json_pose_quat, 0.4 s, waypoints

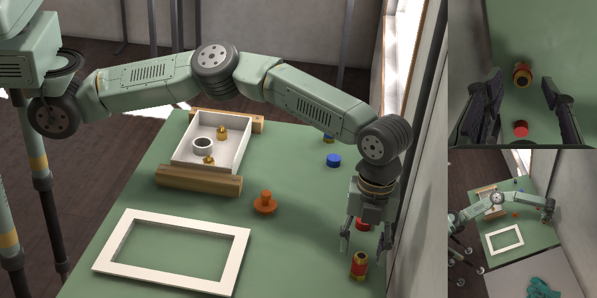R 835 -293 73, 0 0 -100, -96 27 0, 54. Base. Camera 555 -1062 827, 2 82 -57, 100 -2 1
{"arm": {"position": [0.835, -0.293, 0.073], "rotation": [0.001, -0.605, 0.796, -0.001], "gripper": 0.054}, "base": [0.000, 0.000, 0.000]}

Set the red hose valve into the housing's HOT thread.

{"arm": {"position": [0.835, -0.294, 0.034], "rotation": [0.000, -0.605, 0.796, -0.002], "gripper": 0.043}}
